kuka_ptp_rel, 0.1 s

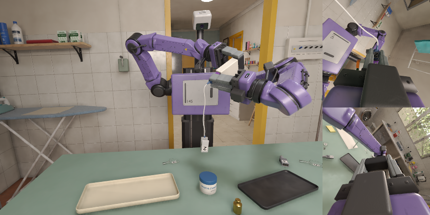R joints 152 23 71 119 -99 -45 42, 445 107 401, 74 59 -34, 56 -25 79, 59. L joints 109 20 56 60 82 -124 69, 507 14 343, -61 -76 19, 57 -26 78, 19. Torso joints 672. Base. Camera 1096 -87 379, -97 -14 -21, -14 99 -4

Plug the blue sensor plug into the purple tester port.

R: GRIP(49.3)
L: PTP_REL {A1 0.34, A2 0.58, A3 -0.07, A4 0.68, A5 -0.11, A6 0.06, A7 -0.03}
L: GRIP(0.0)
